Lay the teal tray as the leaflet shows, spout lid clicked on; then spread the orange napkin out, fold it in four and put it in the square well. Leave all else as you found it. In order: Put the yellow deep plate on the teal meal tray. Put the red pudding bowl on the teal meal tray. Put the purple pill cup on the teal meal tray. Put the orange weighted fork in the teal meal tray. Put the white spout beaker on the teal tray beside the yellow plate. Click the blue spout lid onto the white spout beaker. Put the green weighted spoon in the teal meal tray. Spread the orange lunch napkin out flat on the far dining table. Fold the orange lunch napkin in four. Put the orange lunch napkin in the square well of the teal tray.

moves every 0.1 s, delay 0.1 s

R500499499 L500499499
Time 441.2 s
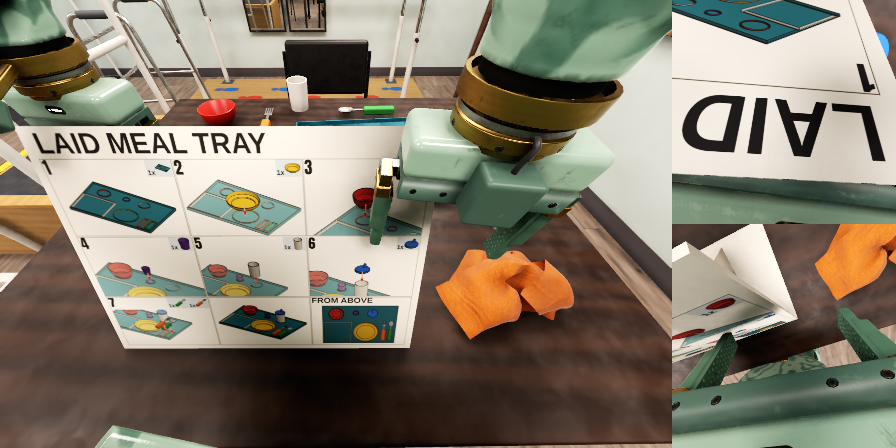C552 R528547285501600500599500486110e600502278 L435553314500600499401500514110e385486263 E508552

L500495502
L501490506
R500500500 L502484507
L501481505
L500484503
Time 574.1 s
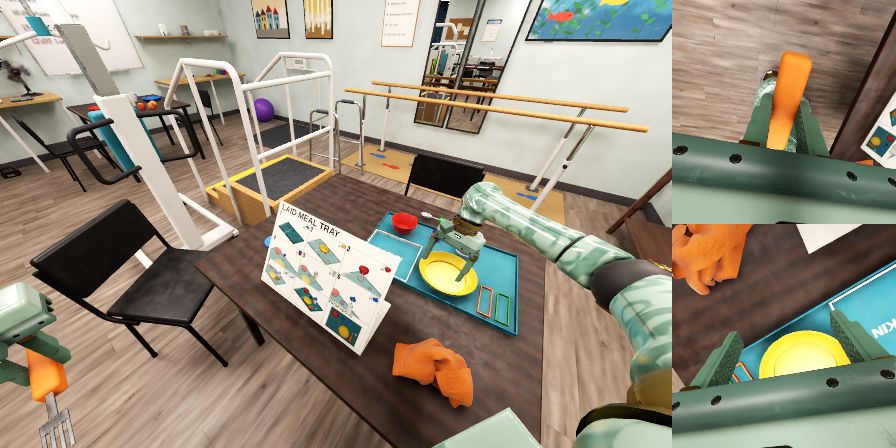C540 R578625355473594478437500578095e613567298 L400588280500600500564500577025e367542217 E482540

B533502533
B533502533
B533501534
B533501534
B534501534
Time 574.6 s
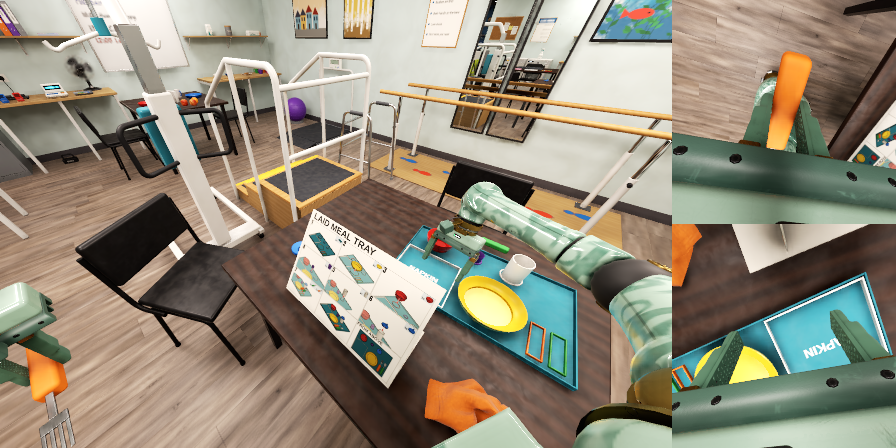C540 R578625355473594478437500578095e613567298 L400588280500600500564500577025e367542217 E482540

B534502534
B534502534
B533501534
B533501534
B533501533
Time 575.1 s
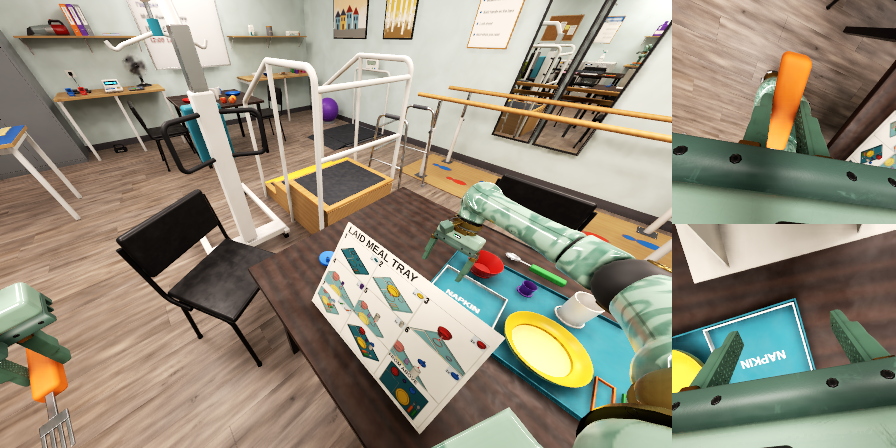C540 R578625355473594478437500578095e613567298 L400588280500600500564500577025e367542217 E482540

B533501533
B531501532
B530502531
B530502530
B530501530
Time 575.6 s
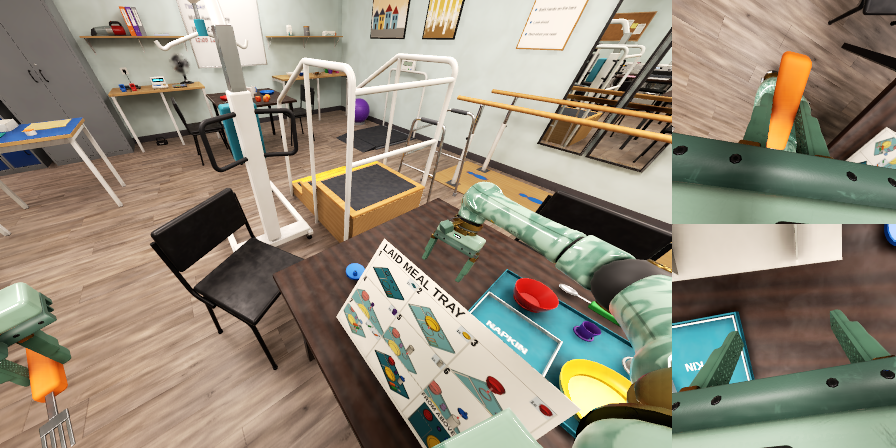C540 R578625355473594478437500578095e613567298 L400588281500600500564500577025e367542217 E482540

B529501529
B527501527
B526501526
B525500525
B523501523
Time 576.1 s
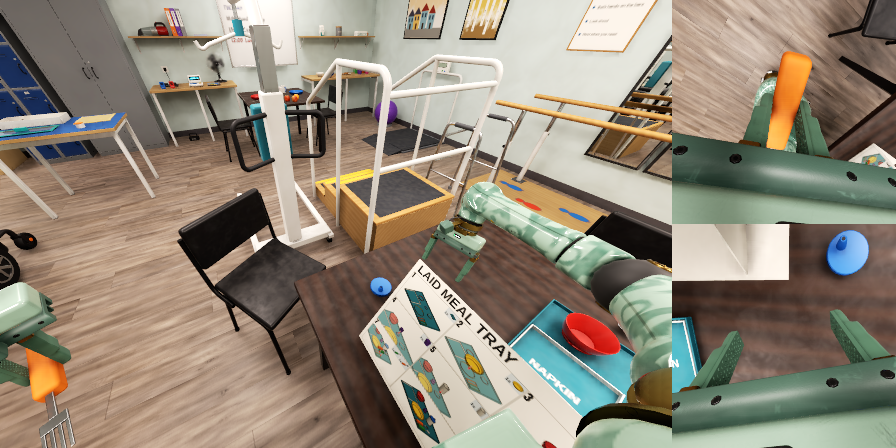C540 R578625355474594478437500578095e614567298 L400588280500600500564500577025e367542217 E482540

B522501522
B521501521
B519500520
B517500518
B516500516
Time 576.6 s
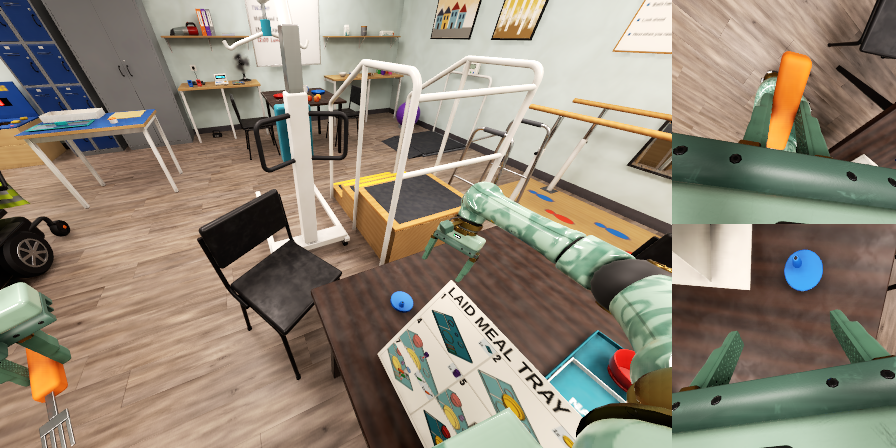C540 R578625355474594478437500578095e614567298 L400588280500600500564500577025e367542216 E482540

B514501514
B513501513
B511500511
B509500509
B507500507
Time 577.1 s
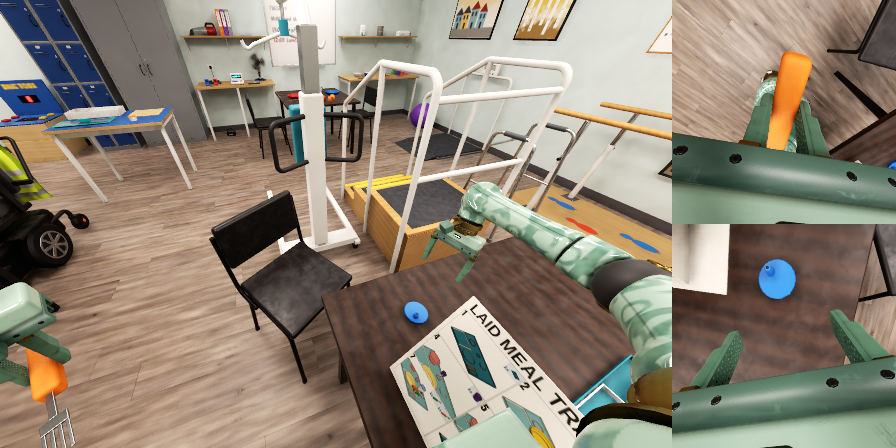C540 R578625355474594478437500578095e614567298 L400588280500600500564500577025e367542216 E482540

B505500505
B503500503
hold
hold
R498508495
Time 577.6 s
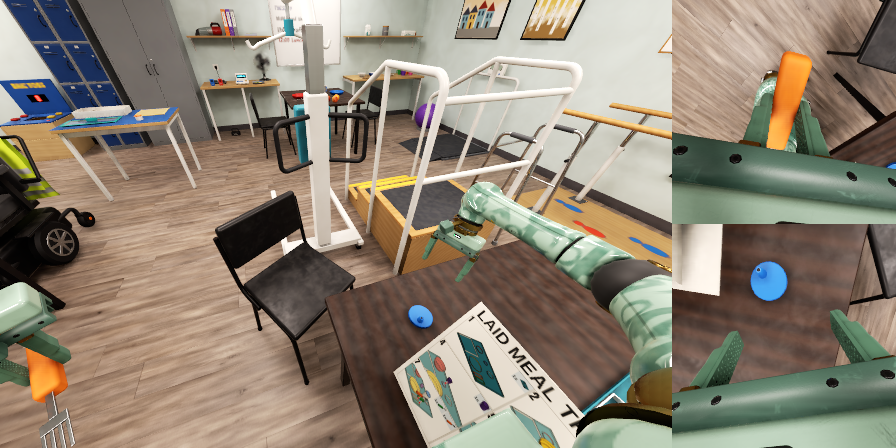C540 R578625355473594478437500578095e613567298 L400588280500600500564500577025e367542217 E482540

R495518490
R492528484
R491535480
R491539478
R491537479
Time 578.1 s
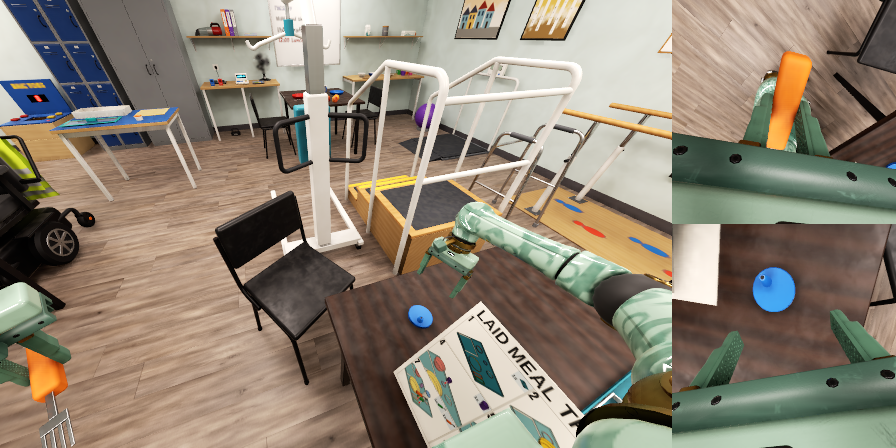C540 R574640347473594478437500578095e614573293 L400588280500600500564500577025e367542217 E482540

R492531482
R493523486501499500500
R496512492
R499504497
hold
